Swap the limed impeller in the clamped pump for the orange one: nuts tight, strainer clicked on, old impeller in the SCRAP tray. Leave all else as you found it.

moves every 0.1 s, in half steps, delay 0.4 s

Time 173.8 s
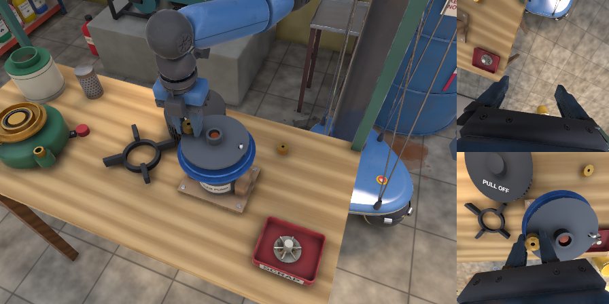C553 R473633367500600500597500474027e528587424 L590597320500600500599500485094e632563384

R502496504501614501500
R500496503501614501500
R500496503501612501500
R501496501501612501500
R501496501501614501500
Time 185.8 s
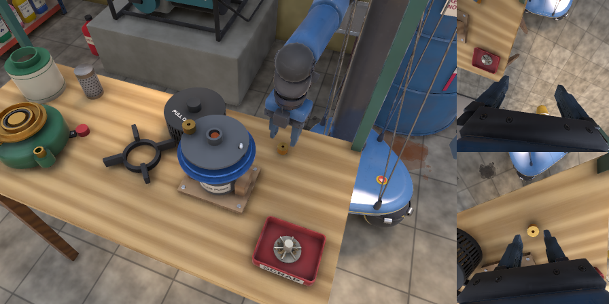C553 R528663383500600500587500451044e563605455 L590597320500600500599500485094e632563384

hold
hold
hold
hold
R500500500
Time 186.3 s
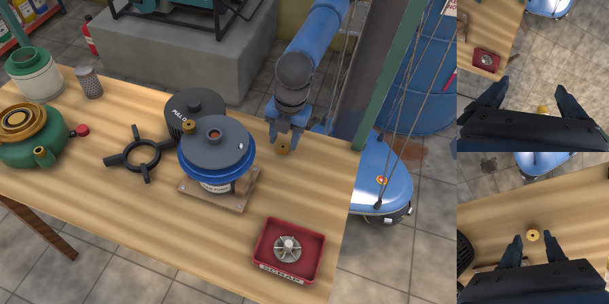C553 R528666383500600500590500457044e563605455 L590597320500600500599500485094e632563384

hold
R500500500
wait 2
R500516500
R500532500
R500538500
R500534500
R500520500
hold
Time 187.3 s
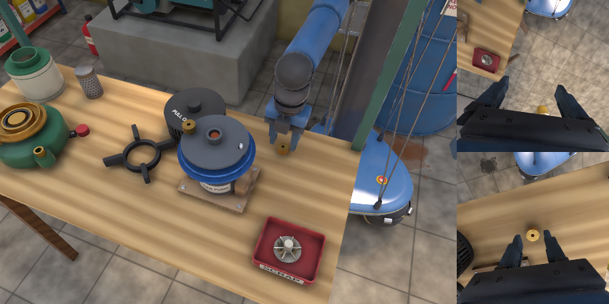C553 R528668383500600500590500456044e563605455 L590597320500600500599500485094e632563384

hold
R501498501499500499460
R501500501499500499460
R499500501500500500460
R499500501500500500460
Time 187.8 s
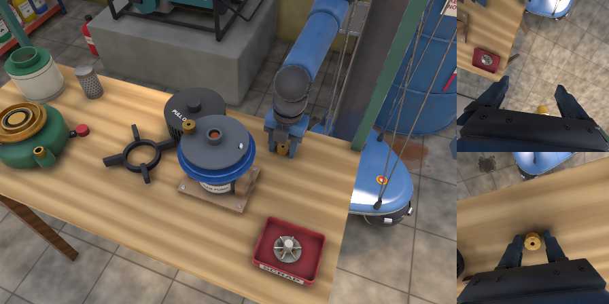C553 R528675383500600500590500456044e562605454 L590597320500600500599500485094e632563384

hold
hold
hold
hold
hold
